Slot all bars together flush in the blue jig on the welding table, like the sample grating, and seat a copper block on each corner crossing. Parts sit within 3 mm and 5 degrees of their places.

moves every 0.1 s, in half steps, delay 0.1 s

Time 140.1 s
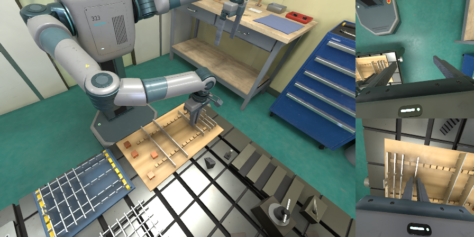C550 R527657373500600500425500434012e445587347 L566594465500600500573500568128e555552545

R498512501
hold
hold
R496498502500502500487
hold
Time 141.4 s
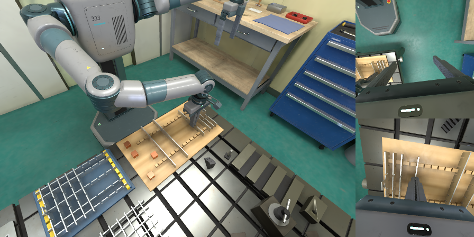C550 R527659373500600501424500435002e445587347 L566594465500600500573500568128e555552545

R489438494
R471434480
R451440463
R424458442
R405476424
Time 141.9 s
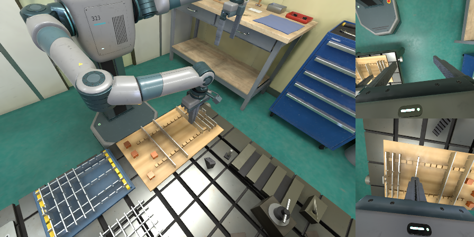C550 R521648368501600500424500435002e439581341 L566594465500600500573500568128e555552545

R391488413
R383494410
R380496409
R380496409
R380496409
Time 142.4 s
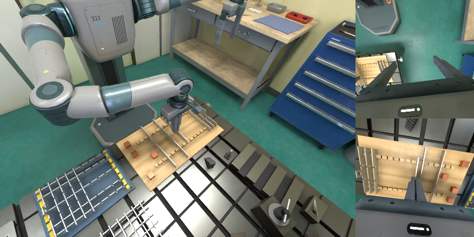C550 R499647351501600500424501435002e417581326 L566594465500600500573500568128e555552545

R380498409
R380498409
R382498408
R382498408498498501500
R380498409
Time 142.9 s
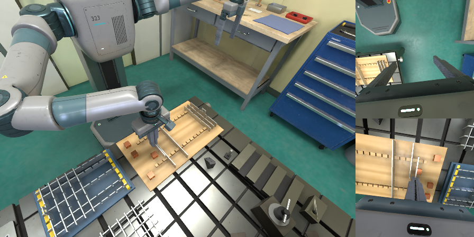C550 R479647335501600500424501435002e397581319 L566594465500600500573500568128e555552545

R380498409
R380498409e381492488
R381498406e383490493
R382498408e387488498
R382498408
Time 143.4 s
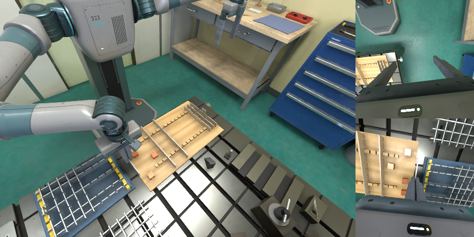C550 R454647315501600500425500434002e368580315 L566594465500600500573500568128e555552546

R383498410
R386500413
R397504421
R419512438
R444518457
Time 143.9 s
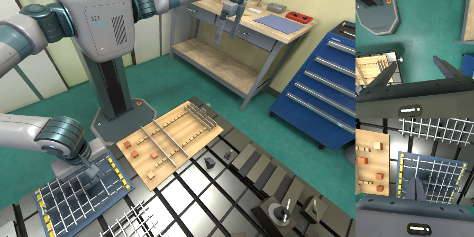C550 R433648299501600500425500434002e350579317 L566594465500600500573500568128e555552545

R468518477
R484514489
hold
hold
hold
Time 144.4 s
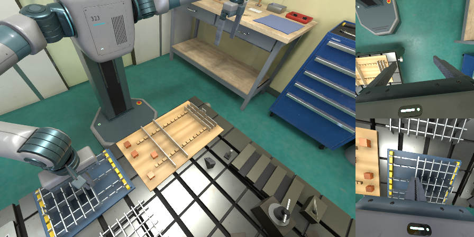C550 R430651296500600500425500434002e347580318 L566594465500600500573500568128e555552545

R498498501
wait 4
R501498502
hold
hold
R499504503501500502500
R499512503
R499520503
R498524501
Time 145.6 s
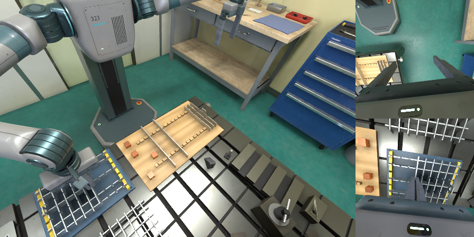C550 R430652296500600500425500434002e348580318 L566594465500600500573500568128e555552545

R498522501
R498520501
R498520501
R498520501
R498520501
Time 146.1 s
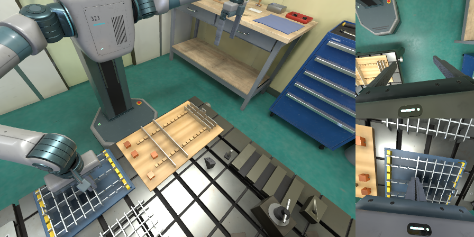C550 R430657296499600500425500434002e348583318 L566594465500600500573500568128e555552545

R498518501500500500510
hold
hold
hold
hold
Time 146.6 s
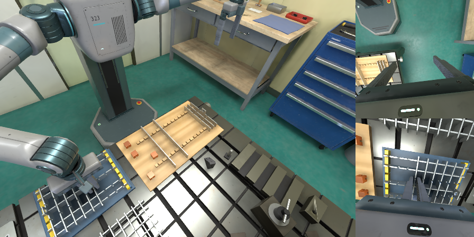C550 R430660296499600500425500434012e348584318 L566594465500600500573500568128e555552545

hold
R498488501
R498478501
R501462502
R505452506e509478496
R522452521e519476494
R543462538
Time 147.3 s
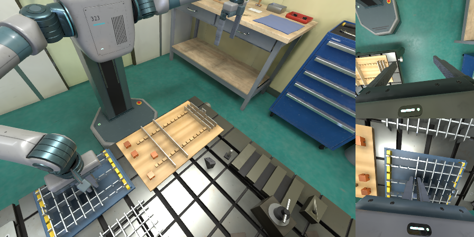C550 R430654296499600500425500434012e348581317 L566594465500600500573500568128e555552545

R571476560
R591486575
R607492586
R613496592
R615496595
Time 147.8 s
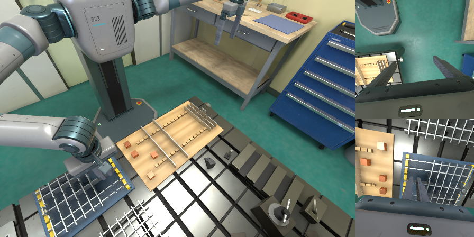C550 R443651307499600500425499434012e359580316 L566594465500600500573500568128e555553545

R615498595
R613498596
R615498595501500497500
R615498595e625504519
R615498595
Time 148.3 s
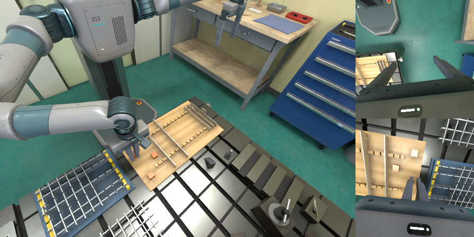C550 R468650326499600500425500434012e386583317 L566594465500600500573500568128e555552545

R615498595
R615498595
R615498595
R613498596
R612498594
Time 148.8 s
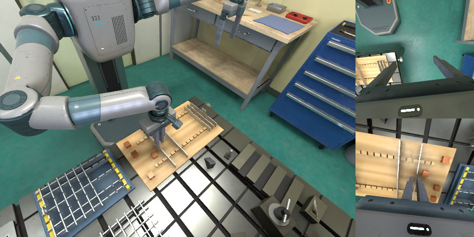C550 R491650345499600500425500434012e411583324 L566594465500600500573500568128e555552545

R612498594
R614498593
R615498595
R615498595
R612498594
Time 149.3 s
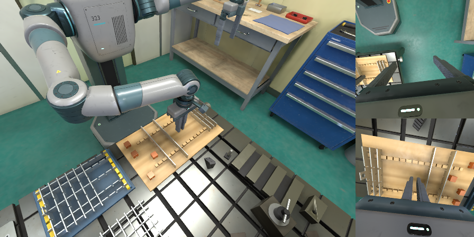C550 R514650363499600501425500434012e435583338 L566594465500600500573500568128e555552545

R606500590
R596504582
R574512563
R551518545
R529518524
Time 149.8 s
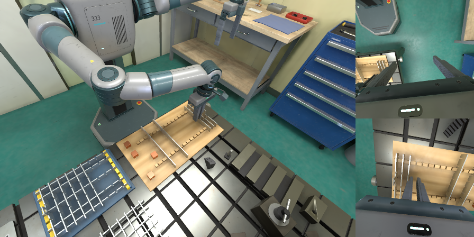C550 R533652379499600501425500434012e453584355 L566594465500600500573500568128e555552545

R512514512
hold
hold
hold
hold
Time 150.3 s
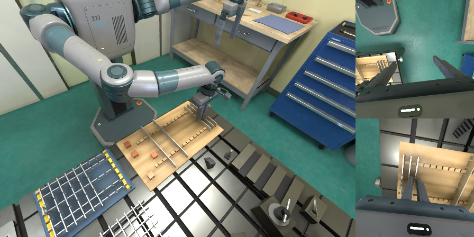C550 R536654381500600500425500434012e454585357 L566594465500600500573500568128e555552545

hold
hold
hold
R496498500
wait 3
R497502499
R497508499499502498500
R497518499
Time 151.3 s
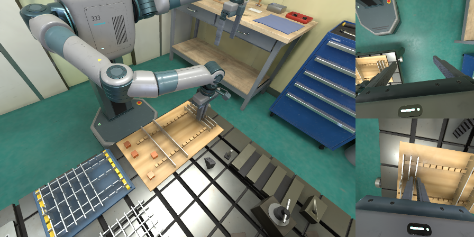C550 R536654381500600500425500434012e454585356 L566594465500600500573500568128e555552545

R496524500
R496524502
R498520501
R498512501
hold
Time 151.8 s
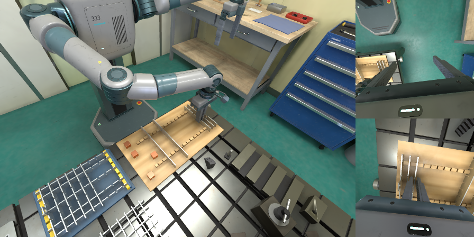C550 R536659381501600500424501435012e453587356 L566594465500600500573500568128e555552545

hold
R496498502500500500487
hold
hold
R497498499
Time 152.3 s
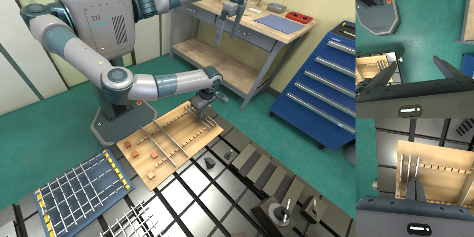C550 R536659381501600500424500435002e453588356 L566594465500600500573500568128e555552545

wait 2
R497488499
R497476499
R498456501
R496442500
R489436494
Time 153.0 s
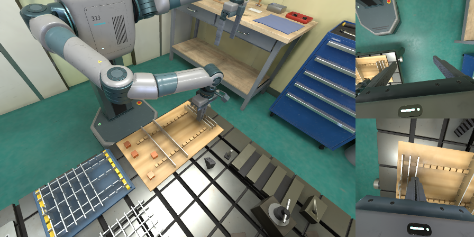C550 R536656381501600500424500435002e453586356 L566594465500600500573500568128e555552545

R475442483
R451458463
R426472443
R406484426
R392490417
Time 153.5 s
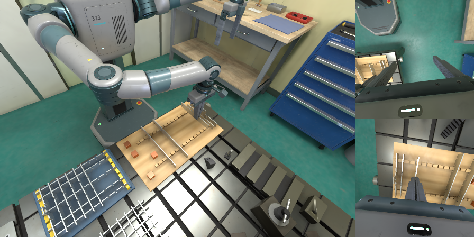C550 R527647373501600500424501435002e445581346 L566594465500600500573500568128e555552545

R386494411
R383496410
R380498409
R379498407
R379498407
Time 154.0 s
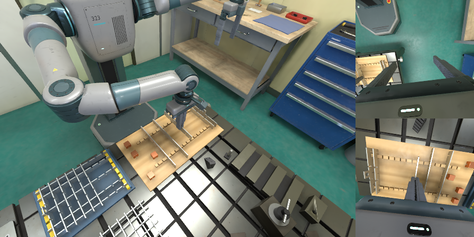C550 R505647356501600500424501435002e423582329 L566594465500600500573500568128e555552545

R379498407
R380498409
R380498409
R382498408501500502500
R381498406
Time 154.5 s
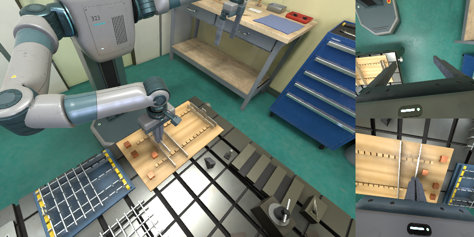C550 R484647339501600500424501435002e403582320 L566594465500600500573500568128e555552545

R381498406
R379498407e380492482
R380498409e382488487
R380496409499500503500
R382496408
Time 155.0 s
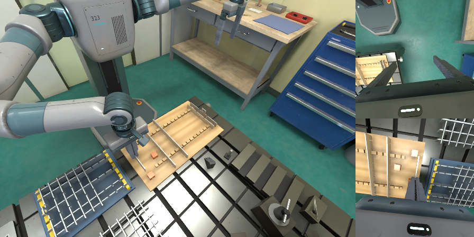C550 R461647321501600500424501435002e378581316 L566594465500600500573500568128e555552546

R382498408
R389500414
R397504421
R420512439
R444518457500500500500
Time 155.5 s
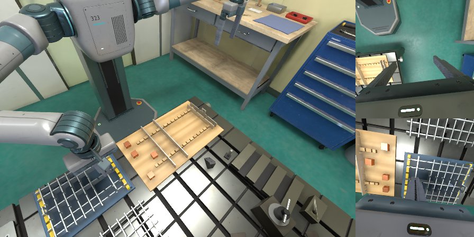C550 R440647304500600500424500434002e357579316 L566594465500600500573500568128e555552546

R468518477
R484514489
hold
hold
R498500501
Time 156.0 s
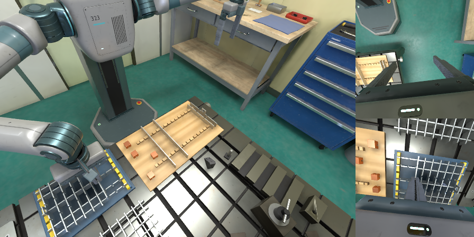C550 R435651300500600500424500434002e351580317 L566594465500600500573500568128e555552545

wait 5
R501498502
hold
hold
R501504502
R501510502500498500500
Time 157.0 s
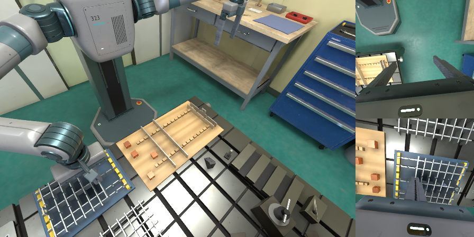C550 R435651300500600500424500434002e351581317 L566594465500600500573500568128e555552545

R501518502
R499524503
R499524503
R498522501
R498520501
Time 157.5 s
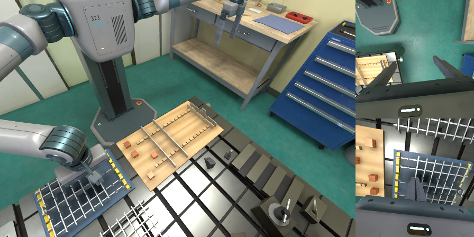C550 R435655300500600500425500434002e352583317 L566594465500600500573500568128e555552545

R498520501
R498520501
R498518501500500500510
R498512501
hold
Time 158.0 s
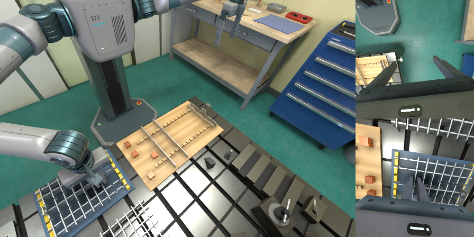C550 R435659300500600500425500434012e352584317 L566594465500600500573500568128e555552545

hold
hold
hold
R498488501
R499476503
R501454502
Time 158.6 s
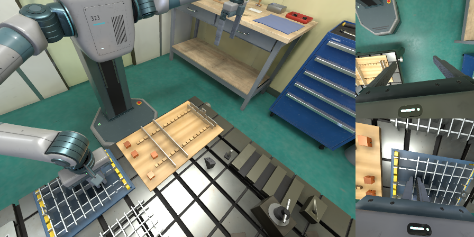C550 R435659300500600500425500434012e352584317 L566594465500600500573500568128e555552545

R505438506e503472497
R521430517e519468494
R539436533
R567454556500500500500
R590472574
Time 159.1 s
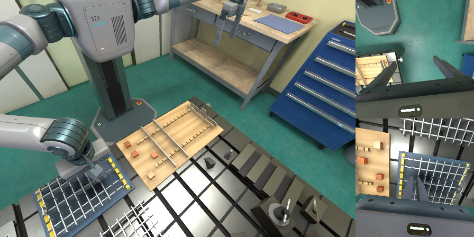C550 R440647304500600500425500434012e356579316 L566594465500600500573500568128e555552545

R605486587
R612494594
R613496596
R615498595
R615498595e624502512
